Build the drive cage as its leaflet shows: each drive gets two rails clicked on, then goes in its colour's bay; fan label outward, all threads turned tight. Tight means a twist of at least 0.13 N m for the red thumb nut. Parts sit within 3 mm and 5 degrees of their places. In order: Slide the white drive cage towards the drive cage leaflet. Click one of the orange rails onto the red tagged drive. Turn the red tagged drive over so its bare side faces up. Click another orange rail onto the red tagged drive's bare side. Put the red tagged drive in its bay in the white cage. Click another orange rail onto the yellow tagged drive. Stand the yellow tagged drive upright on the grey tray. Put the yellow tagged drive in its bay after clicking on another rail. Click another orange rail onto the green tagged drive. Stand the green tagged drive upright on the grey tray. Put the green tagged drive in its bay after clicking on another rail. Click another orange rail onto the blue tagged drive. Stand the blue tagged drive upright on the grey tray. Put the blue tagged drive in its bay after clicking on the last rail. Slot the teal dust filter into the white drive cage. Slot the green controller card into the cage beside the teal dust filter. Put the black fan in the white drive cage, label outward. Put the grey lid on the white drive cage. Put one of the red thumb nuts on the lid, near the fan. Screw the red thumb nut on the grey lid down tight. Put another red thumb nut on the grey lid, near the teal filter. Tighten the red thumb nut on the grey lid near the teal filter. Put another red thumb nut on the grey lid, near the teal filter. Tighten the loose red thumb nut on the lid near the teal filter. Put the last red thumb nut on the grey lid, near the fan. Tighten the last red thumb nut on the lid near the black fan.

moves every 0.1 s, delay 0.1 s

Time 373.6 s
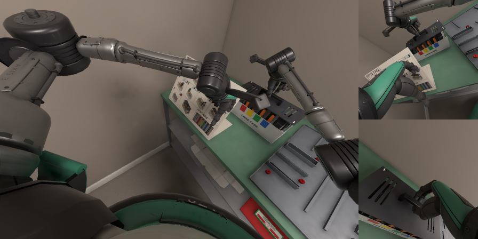C549 R614587368514599496586490549014t515532624i524561625m507561626r490543556l478542551e591558274 L539576324500600500427500432079t515499626i524406625m506405625r490459566l478461559e436518322 E517549

R500478498500495500500t500493500i500506500m500506500r500499502l500499501 L499495509500528500500t500499498i500512500m500512500
R500478495499489501500t500495500i500506500m500506500r500498504l500499504 L498495509500528499500t500493499i500511500m500512500
R499488491499482503500i500505500r500497505l500499503 L498497508500527499500t500490500i500512500m500512500
R498495489499476504500r500499506l501499505 L499497509501527499500t500489500i500512500m500512500
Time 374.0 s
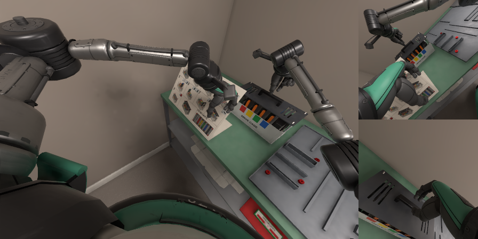C549 R614580368514599496582491556025t515526624i524566625m507567626r490542558l478541552e594557273 L539575328500600499405500468059t515494625i524421626m506421625r490459566l478461559e430520322 E517549

R498499488498473504500 L499496509501528500500t500489500i500511500m500507500
R498500488498472505500r500501504l500500503 L499497508500527500500t500490500i500506500m500505500
R498500487499472505500r500500502l500500502 L499498506500521500500t500489500i500503500m500504500
R498499487499472505500r500500502 L499498505500515500500t500499499i500502499m500503499
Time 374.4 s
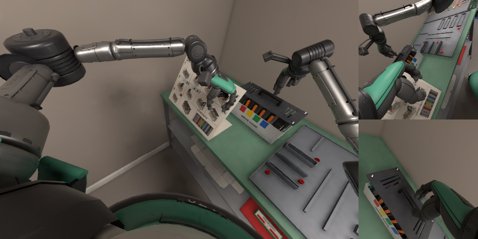C549 R612579363509600499555496583027t515526624i524568625m507568625r490541564l478540557e602560263 L538573332500600500400500508033t515481625i524434626m506432626r490459566l478461559e431525322 E517549

R498499488499472505500r500499501 L499499502500508500500t501495499i500504499m500505499r500500498l501500499
R498499489499474505500r500499501l501500501 Lt500496500i501500500m500501500r500501500l501500500
R499499491499479504500 Lt500496500i500501500m500501500
R500500494499485503500 Lt500493499i499502500m500502500r500500499l500500499
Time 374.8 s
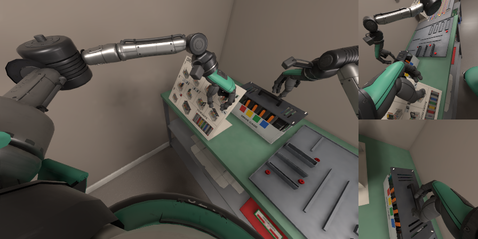C549 R611578358503600500517499599028t515525624i524568625m507568625r490540566l478540558e608561255 L538573333500600499403500522023t515474624i524437625m506436625r490460565l479461559e432527323 E517549

R500500497l500499501 Lt500499500i500499500m500499500r500500501l500500501
R500500499500498501500 L500499500
Lr500500501
hold
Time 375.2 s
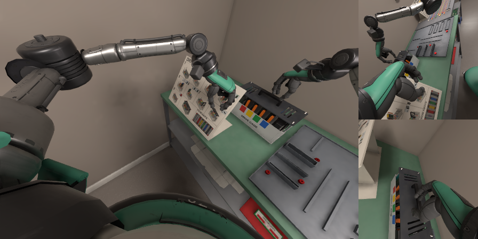C549 R611578356500600500503500600028t515525624i524568625m507568625r490540566l479539560e609561254 L538573333500600499402500522020t515471624i524436625m506436625r490460566l479461559e432527322 E517549

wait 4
R500500500
hold
hold
B500499497
B501497487
B501493472
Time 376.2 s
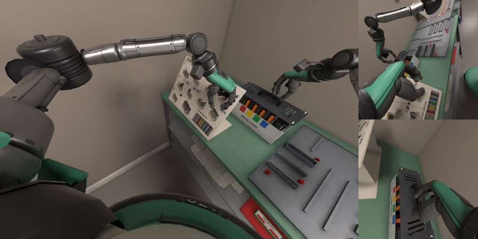C549 R611578356500600500503500600028t515525624i524568625m507568625r490540566l479539560e609561254 L538573333500600499402500522022t515472624i524435625m506435625r490460566l479461560e433527322 E517549

B502490459
B502487448
R503500499500500500500 B503484438
B503482431
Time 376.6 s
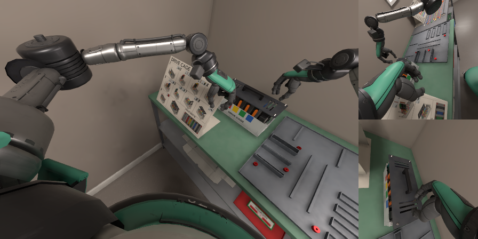C549 R611578356500600500503500600028t515525624i524568625m507568626r490540566l479539560e609561254 L538573333500600499402500522022t515472624i524435625m506435625r490460566l479461560e433527322 E517549

B503482428
B502482427
B502483430
R499499499 B502485437
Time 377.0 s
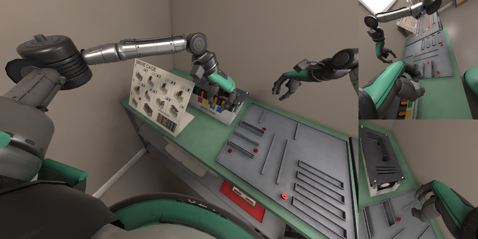C549 R611579356500600500503500600028t515525624i524568625m507568626r490540566l479539560e609561254 L538573333500600499402500522022t515472624i524435625m506435625r490460566l479461560e432527322 E517549

B502487446
B502489458
B502493471
B501497485
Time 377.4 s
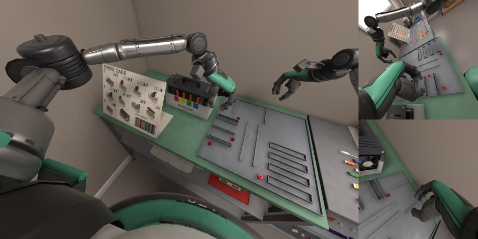C549 R611578356500600500503500600028t515525624i524568625m507568625r490540566l479539560e609561253 L538573333500600500402500522022t515472624i524435625m506435625r490460566l479461560e434527323 E517549

hold
hold
R498499500
hold
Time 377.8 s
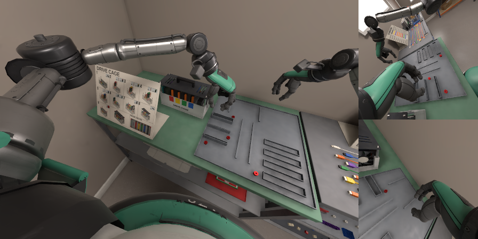C549 R611578356500600500503500600028t515525624i524568625m507568625r490540566l479539560e609561254 L538573333500600500402500522022t515472624i524435625m506435625r490460566l479461560e433527322 E517549

hold
hold
hold
L499511500
